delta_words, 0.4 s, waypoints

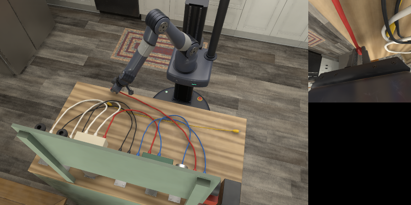R -268 1247 907, -50 84 22, -39 0 -92, 15. Base. Camera 1288, -1 84 54, 100 1 0

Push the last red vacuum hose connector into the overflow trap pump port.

R right 13 up 137 near 10 ccw 16 close 15 B500500500
